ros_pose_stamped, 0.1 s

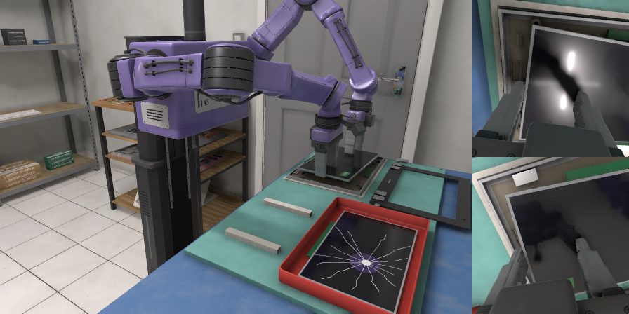R 437 93 55, 0 11 -99, 5 99 11, 61. L 448 297 54, 0 -13 -99, -5 -99 13, 61. Base. Camera 738 -745 400, -55 76 -35, 81 59 -1
right_pose: {position: {x: 0.4366, y: 0.0929, z: 0.0545}, orientation: {x: 0.026, y: 0.998, z: 0.056, w: 0.000}}
right_gripper: {position: 0.0610}
left_pose: {position: {x: 0.4477, y: 0.2965, z: 0.0539}, orientation: {x: 0.997, y: -0.025, z: 0.002, w: 0.067}}
left_gripper: {position: 0.0612}
base: {forward: 0.0000, left: 0.0000, turn_left: 0.000}

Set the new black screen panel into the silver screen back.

right_pose: {position: {x: 0.4458, y: 0.1009, z: 0.0486}, orientation: {x: -0.019, y: 0.998, z: 0.067, w: 0.001}}
right_gripper: {position: 0.0598}
left_pose: {position: {x: 0.4385, y: 0.2973, z: 0.0466}, orientation: {x: 0.997, y: 0.019, z: 0.003, w: 0.073}}
left_gripper: {position: 0.0600}
